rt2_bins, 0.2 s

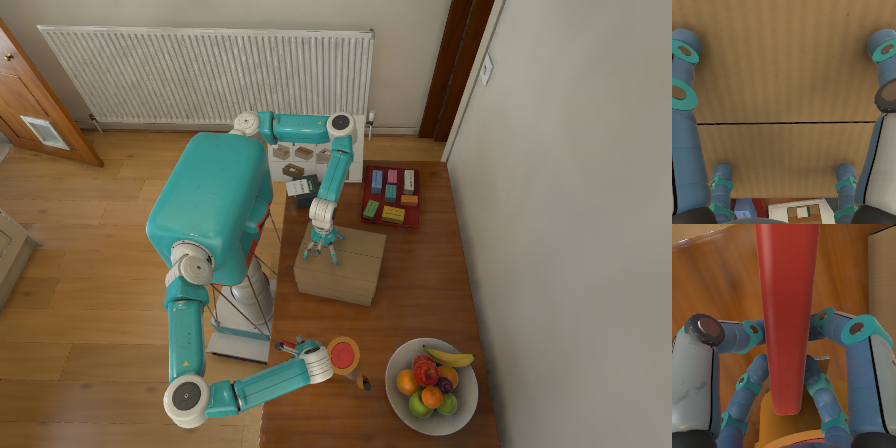R 355 -360 971, -27 35 -90, 80 60 -1, 27, tips 0 -19 120, 21 0 121, 0 22 122, -20 0 121. L 345 2 968, 0 0 -100, -75 -67 0, 126, tips 0 73 122, 73 0 123, 0 -73 123, -73 0 123. Base. Camera 491 -665 2129, -9 55 -83, 98 17 1

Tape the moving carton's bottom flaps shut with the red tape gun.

0 134 139 156 144 145 110 230 128 128 128 128 128 128 128 128 128 128 128 128 128 128 128 128 128 128 18 128 128 129 128 128 128 128 128 128 128 128 128 128 128 128
